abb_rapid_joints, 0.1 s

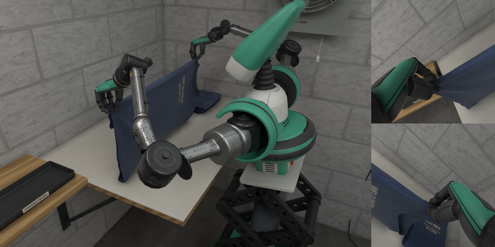R joints 17 104 16 110 95 -60 21, 510 -373 1147, 21 1 -98, 97 8 21, 0, tips 16 37 124, 22 52 126, 5 51 125, -12 47 121, -28 85 110. L joints 95 69 -53 115 73 -87 42, 518 269 1127, 13 -4 -99, -99 0 -13, 0, tips 15 -35 125, 21 -51 126, 6 -51 125, -13 -47 122, -28 -48 109. Torso joints 212. Base. Camera -142 978 1563, 41 -78 -47, -88 -47 1
T_ROB_R: MoveAbsJ [17.2,104.3,16.0,109.9,95.3,-60.3,21.4], vmax, fine, tool0;
T_ROB_R: g_MoveTo 0.0;
T_ROB_R: Set_thumb [15.5,37.5,123.6];
T_ROB_R: Set_index [21.6,51.6,126.0];
T_ROB_R: Set_middle [4.6,50.6,125.0];
T_ROB_R: Set_ring [-12.1,47.1,121.5];
T_ROB_R: Set_little [-27.5,85.4,109.8];
T_ROB_L: MoveAbsJ [95.0,68.9,-53.1,115.0,73.0,-86.7,42.3], vmax, fine, tool0;
T_ROB_L: g_MoveTo 0.5;
T_ROB_L: Set_thumb [15.4,-35.4,124.6];
T_ROB_L: Set_index [21.4,-51.2,125.9];
T_ROB_L: Set_middle [6.3,-50.6,125.2];
T_ROB_L: Set_ring [-12.7,-47.0,121.8];
T_ROB_L: Set_little [-27.6,-48.4,109.5];
Set_torso [211.7];
Set_base [0.0,0.0,0.0];

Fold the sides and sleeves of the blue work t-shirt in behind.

T_ROB_R: MoveAbsJ [10.3,111.1,20.3,103.9,100.2,-54.3,19.9], vmax, fine, tool0;
T_ROB_R: Set_thumb [20.3,75.6,101.9];
T_ROB_R: Set_index [18.5,25.7,112.5];
T_ROB_R: Set_middle [5.0,39.9,119.0];
T_ROB_R: Set_ring [-12.1,47.6,121.5];
T_ROB_L: MoveAbsJ [97.4,64.7,-53.1,110.0,70.1,-86.7,40.2], vmax, fine, tool0;
T_ROB_L: g_MoveTo 0.0;
T_ROB_L: Set_thumb [20.8,-78.4,100.4];
T_ROB_L: Set_index [17.9,-25.9,112.6];
T_ROB_L: Set_middle [4.9,-39.4,118.5];
T_ROB_L: Set_ring [-12.7,-46.8,121.8];
T_ROB_L: Set_little [-27.5,-48.4,109.4];
Set_base [0.1,0.0,0.0];
